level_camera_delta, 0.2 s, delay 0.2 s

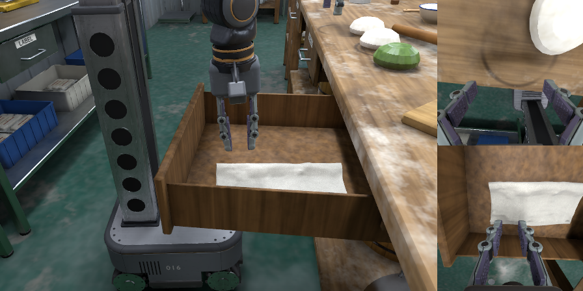R 29 313 507, 7 100 1, 100 -7 -2, 28. L 355 225 1127, 0 100 0, 1 0 -100, 106. Camera 1079, -1 54 84, 100 3 0

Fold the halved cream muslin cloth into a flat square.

R490521503499501500500 L500500500500500500500
